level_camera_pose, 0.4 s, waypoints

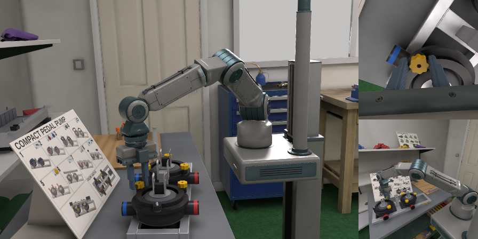R -138 426 1040, 0 100 0, 82 0 57, 33. Base. Camera 1399, -1 22 98, 100 4 0
R466606510500600500582500557033 B500500500

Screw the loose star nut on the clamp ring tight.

R466606510500600499505501600033
